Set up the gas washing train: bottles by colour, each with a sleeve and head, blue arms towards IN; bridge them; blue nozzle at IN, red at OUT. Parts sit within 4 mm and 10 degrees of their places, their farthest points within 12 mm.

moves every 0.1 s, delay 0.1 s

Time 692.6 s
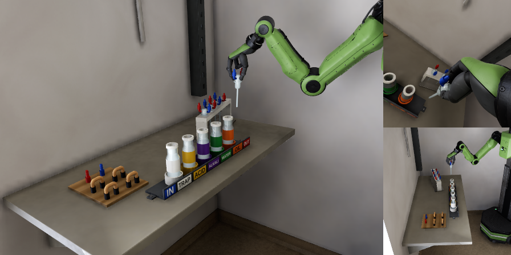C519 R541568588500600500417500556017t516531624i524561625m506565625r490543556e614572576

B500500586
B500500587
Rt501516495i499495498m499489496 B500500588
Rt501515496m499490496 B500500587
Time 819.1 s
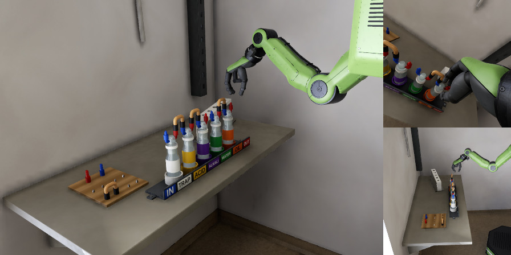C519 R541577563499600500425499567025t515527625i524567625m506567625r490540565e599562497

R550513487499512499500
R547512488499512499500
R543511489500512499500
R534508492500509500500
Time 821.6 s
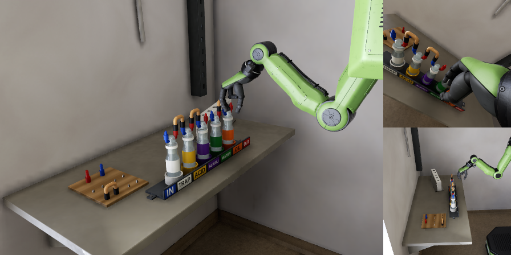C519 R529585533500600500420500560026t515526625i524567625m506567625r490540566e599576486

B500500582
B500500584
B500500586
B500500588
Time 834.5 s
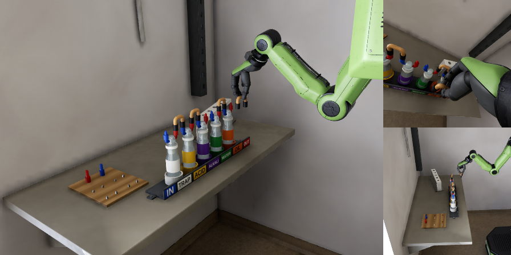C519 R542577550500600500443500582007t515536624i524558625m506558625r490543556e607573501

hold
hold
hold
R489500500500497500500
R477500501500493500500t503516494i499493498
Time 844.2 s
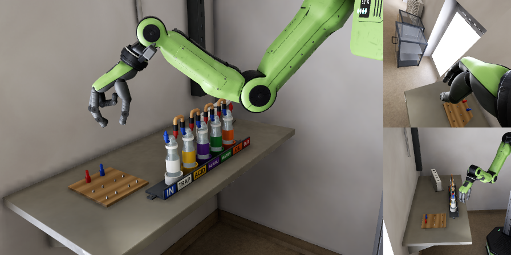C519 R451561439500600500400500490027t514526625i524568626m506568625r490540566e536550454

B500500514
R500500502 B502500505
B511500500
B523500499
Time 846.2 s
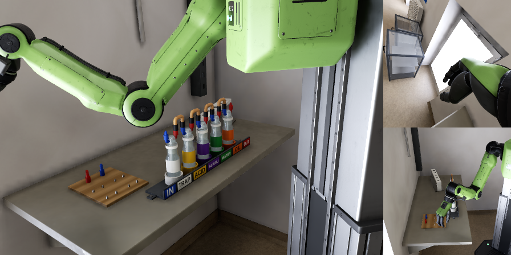C519 R387561422500600500401500488027t514526625i524568626m506568625r490540566e471550441

B500500438
R500500502 B501500431
B500500430
B500500434
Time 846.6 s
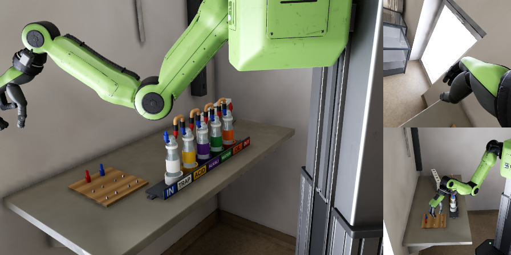C519 R392561452500600500400500507027t514526625i524568626m506568625r490540566e479550456

B500500444
R500500499 B500500458
B500500474
R499500499
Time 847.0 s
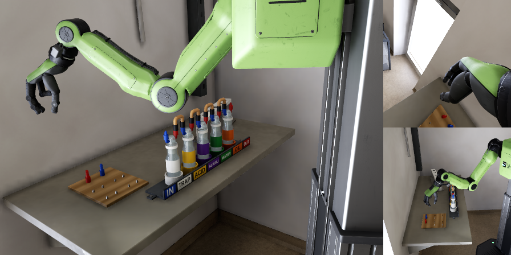C519 R400561474500600500402500521027t514526625i524568626m506568625r490540566e485550463

R499500498
hold
hold
hold
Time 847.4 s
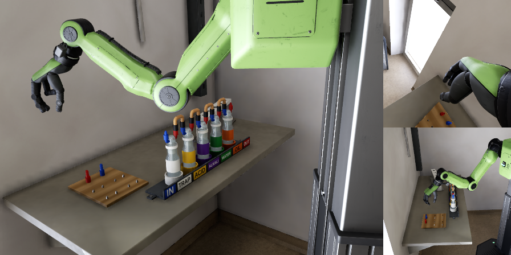C519 R401561476500600500403500522027t514526625i524568626m506568625r490540566e486550464

hold
R502509507500502500500
R505520515500505500500
R508532525500509500500
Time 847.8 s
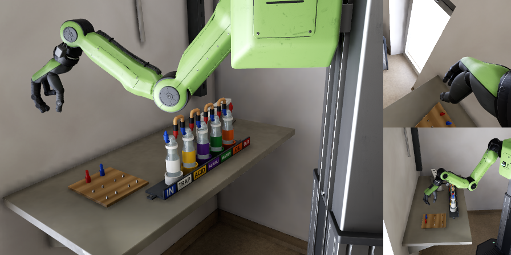C519 R401563478500600500403500524027t514526625i524568626m506568625r490540566e488552466

R510539531500511500500
R511542534500511500500
R510543534500511500500
R510542534500511500500
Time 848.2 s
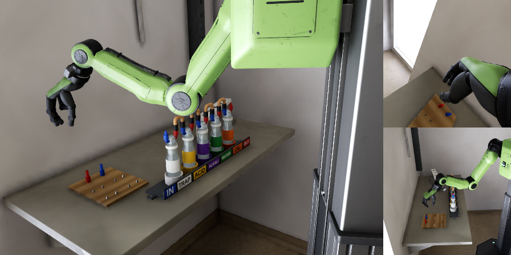C519 R404577489500600500407500537027t514526625i524568626m506568625r490540566e494555471

R511542534500510500500
R511542535501509501500
R511543535501509501500
R511542535500508500500
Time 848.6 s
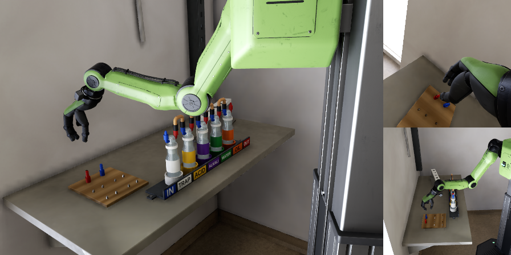C519 R408597505500600500414500552027t514526625i524568626m506568625r490540566e502557479

R511542534500508500500
R509539532500507500500
R509536530500506500500
R507527524500504500500
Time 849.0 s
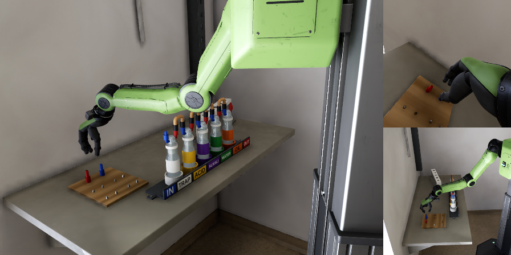C519 R412613517500600500420501560027t514526625i524568626m506568625r490540566e502555482

R506519517501502500500
R503509509501501501500
R502503503
hold
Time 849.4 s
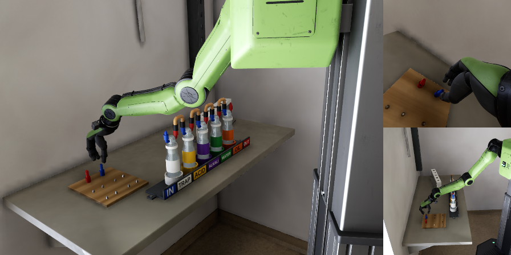C519 R414622525500600500422500563027t514526625i524568626m506568625r490540566e499553485

hold
R500509500500499499500t501501500i500499500m500499500
R500519500500498499500
R500523499500498500500
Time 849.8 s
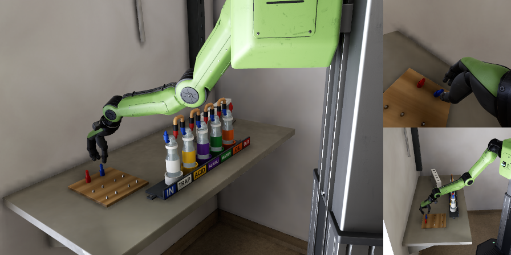C519 R414623525500600500422500563027t515526625i524568626m506568625r490540566e499553485

R500520500500498500500
R500517500
R500512500500499500500
R500507500
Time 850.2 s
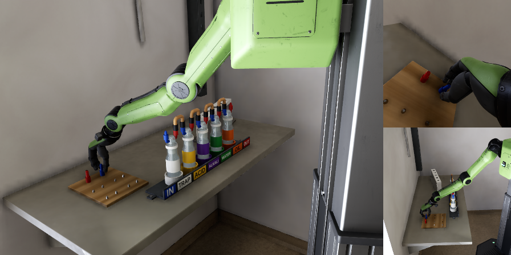C519 R414632525501600500421500561025t515527625i524567626m506567625r490540566e493549484

hold
hold
Rt500505500i500495500m500496500
Rt500506500i500494500m500495500
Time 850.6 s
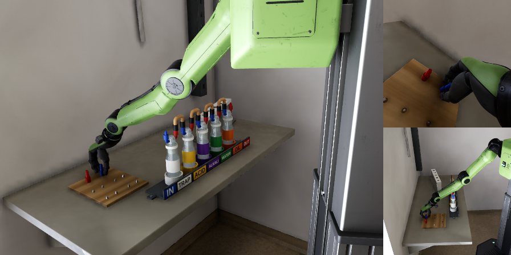C519 R414634525500600500420500560025t515527625i524567626m506567625r490540566e490547484

Rt500506500i500494500m500495500
Rt500506500i500494500m500495500
Rt500506500i500494500m500495500
Rt500501500i500493500m500495500
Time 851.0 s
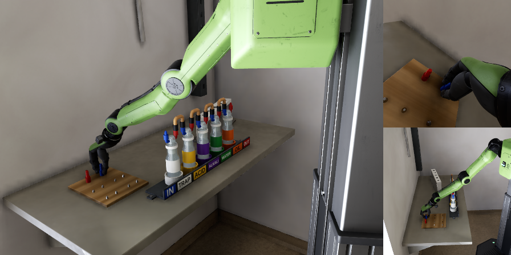C519 R414634525500600500420501560013t515533625i524560626m506561625r490540566e490547484

Rt500506498i499496499m500498499
Rt501514495i499494497m500495497r500500498
Rt502522492i498493496m500493496r500500497
Rt502522492i498491496m500491496r500500497
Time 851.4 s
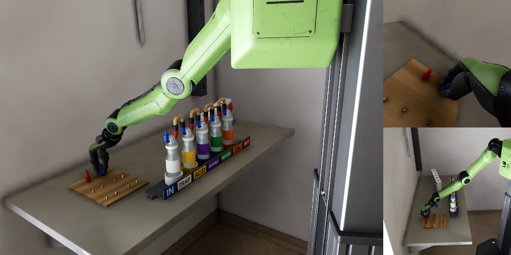C519 R414634525500600500420501560009t515534625i524557626m506559626r490540566e490547484

Ri498491496m500490495r500500497
Ri498491497m499489495r500500497
Rr500500497
Rr500500497
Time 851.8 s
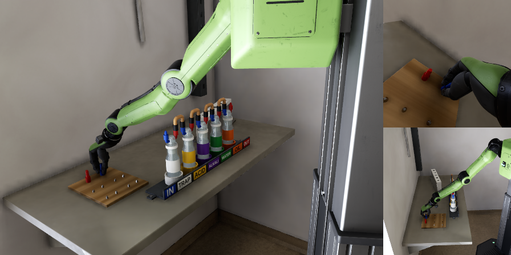C519 R414634525500600500420501560007t515536624i524556625m506560625r490540561e490547484

hold
R500498500r500501497
R500491500
R501482500501502500500
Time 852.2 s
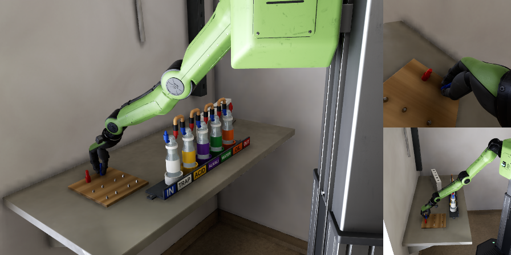C519 R414633525501600500420501560007t515536624i524556625m505560625r490541558e492548484

R505475498500503501500r500501499
R511473496500503501500
R518474493500504500500
R523474491500504500500r500501499
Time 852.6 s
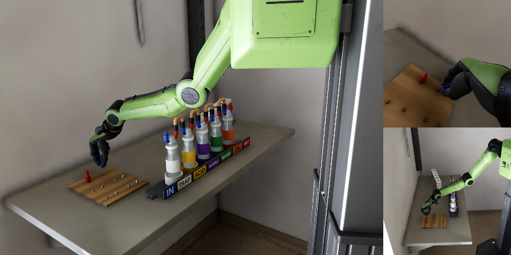C519 R416624524500600500422500563007t515536624i524556625m505560625r490542557e502554485

R528474488500504500500
R533472487500505500500
R536470486500506500500
R537469485500506500500
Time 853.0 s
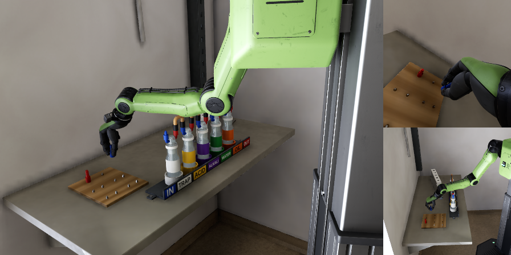C519 R430612520500600500427500569007t515536624i524556625m505560625r490543556e523561487

R538469484500507500500
R538469485500507500500
R538469485500508499500
R539470484500508499500
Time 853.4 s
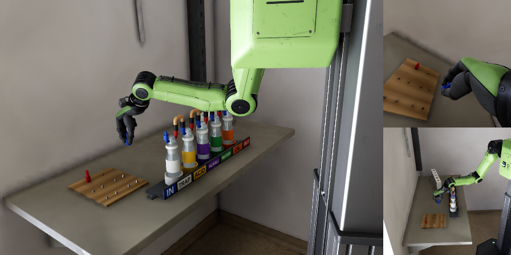C519 R445600515499600500434499575006t515536624i524556625m505560625r490543556e535562490

R540471484500509500500
R540474483500509500500
R539478483500507499500
R536483484500506499500
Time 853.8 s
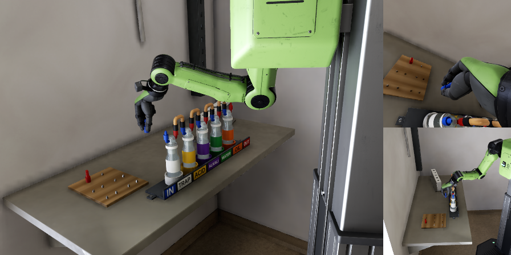C519 R462588509499600500443499582006t515536624i524556625m505560625r490543556e548559495

R529490488
R520495491
R510498495
hold
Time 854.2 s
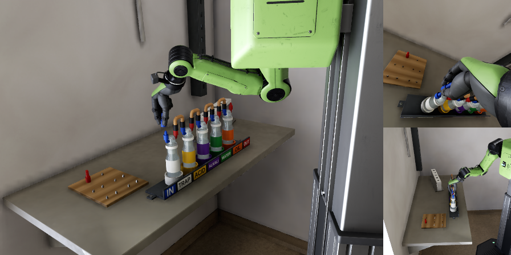C519 R475583504500600501448499585006t515536624i524556625m505560625r490543556e558555498

hold
Rt501519493m500488494
R500500499
hold
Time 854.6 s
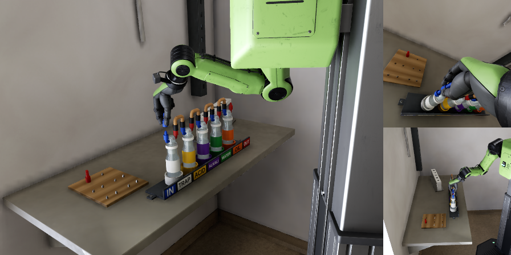C519 R476583504500600500448500585006t515536624i524556625m505560625r490543556e559555498

R500502499501496500500t501523490i498490496m500487493
R499506498503489499500t501524490m500486493
R500509498503486498500
R500510499502489499500i497490496
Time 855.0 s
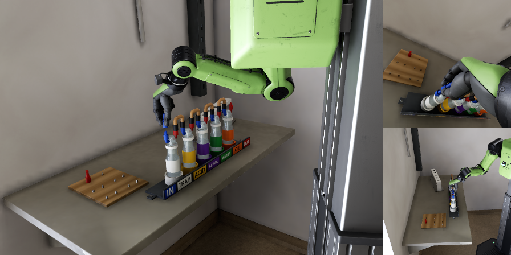C519 R476584503501600502442499581006t516537624i524556625m506560625r490543556e560554498

R500511499501493500500
R500511499500495500500
R500510499500496500500
R500510500500496500500
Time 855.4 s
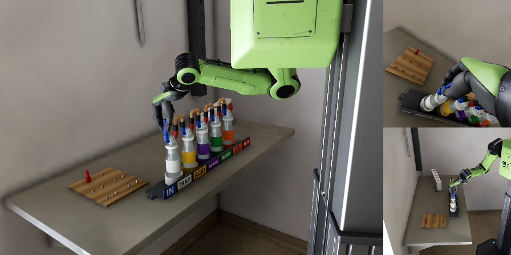C519 R476588503501600504432498573006t515537624i523556625m506560625r490543556e564553498

R501510501500497500500
hold
hold
hold
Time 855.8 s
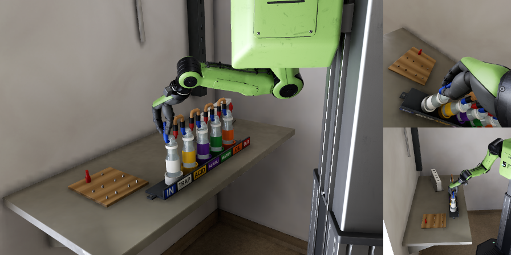C519 R475590503500600505429497570005t515537624i523555625m506559625r490543556e566553498

R501502501500501499500t500512496i499495498m500493497
R501500501500502499500t499500500i500501500m500499500
Rt500499500i500502500m500501500
Rt500498500i500503500m500502500
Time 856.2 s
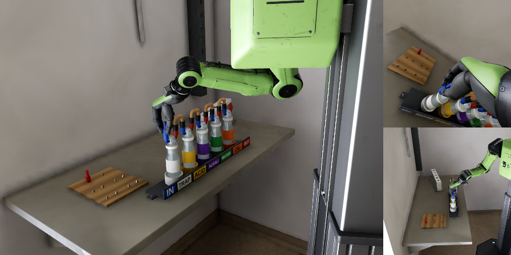C519 R476590503501600505430497571009t515535625i523556625m506561625r490543556e565553498

Rt500497500i500504500m500503500
Rt500493500i500508500m500506500r500499502
Ri500508500m500506500r500499505
Rt500496500m500502500r500499506
